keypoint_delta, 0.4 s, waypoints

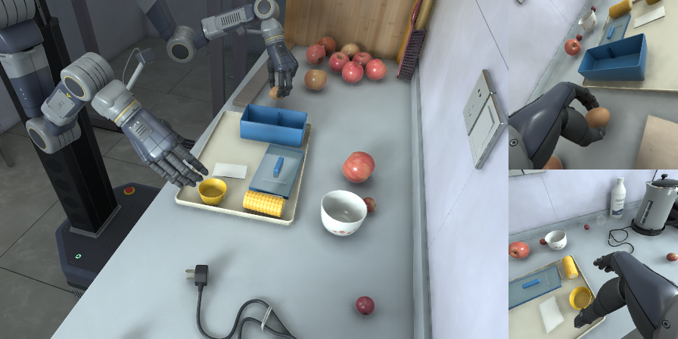R -121 475 578, 50 79 35, 50 7 -86, 96, tips 15 -12 123, 21 106 124, 4 106 125, -13 107 122, -28 104 102. L 88 559 1015, 0 100 0, -48 0 88, 37, tips 15 -20 124, 24 -71 125, 7 -73 125, -10 -41 57, -22 -41 51. Base. Camera 624, 2 66 75, 100 -3 0

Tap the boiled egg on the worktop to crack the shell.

R500500500 L527476497492499475508500528t501489498i500505499m500506498r500498499l500500500 B500500500
